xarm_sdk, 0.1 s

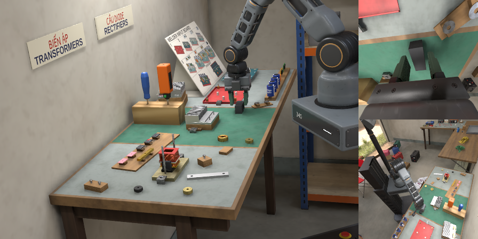R 268 -359 41, 0 0 -100, -85 52 0, 43. Base. Camera 948 1360 644, -23 -91 -33, -95 28 -10
arm.set_servo_cartesian([267.8, -359.4, 41.2, 180.0, 0.0, -121.4])
arm.set_gripper_position(386)
base.move(0.0, 0.0, 0.0)

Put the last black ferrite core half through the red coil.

arm.set_servo_cartesian([267.8, -359.4, 36.1, 180.1, 0.0, -121.4])
